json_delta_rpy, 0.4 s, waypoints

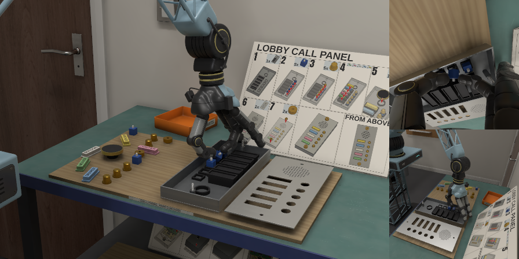R 681 -266 40, -4 -14 -99, 89 -46 3, 17, tips 0 -22 158, 30 106 172, 0 19 160, -30 115 165. Camera -432 -747 557, 84 41 -35, 44 -90 1

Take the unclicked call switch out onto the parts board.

{"arm": {"position": {"x": -0.4, "y": 0.0, "z": 6.8}, "rotation": {"roll": 0.3, "pitch": 0.3, "yaw": -0.2}, "grip": 0.02, "thumb": {"thumb_x": 0.0, "thumb_y": 4.0, "thumb_z": -2.0}, "index": {"index_x": 0.0, "index_y": 2.2, "index_z": -1.5}, "middle": {"middle_x": 0.0, "middle_y": -6.4, "middle_z": -3.6}, "ring": {"ring_x": 0.0, "ring_y": -11.8, "ring_z": 7.3}}}
